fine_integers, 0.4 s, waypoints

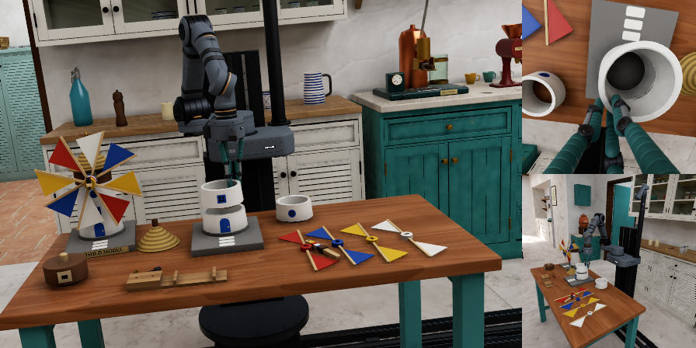R 406 -34 146, 0 0 -100, 77 -64 0, 16. Base. Camera 2079 -60 583, -97 6 -24, 9 99 -9
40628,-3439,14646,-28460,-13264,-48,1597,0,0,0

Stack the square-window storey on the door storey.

40674,-3299,12711,-28603,-13394,-134,965,0,20,0
